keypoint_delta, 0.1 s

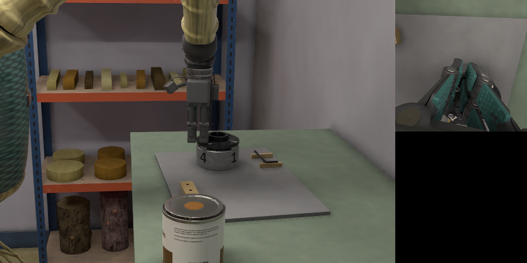R 8 421 1384, 0 100 -1, 6 1 100, 9. Base. Camera 517, 0 29 96, 100 -2 0

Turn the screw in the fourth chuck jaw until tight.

R499500501501500485504500515 B500500500
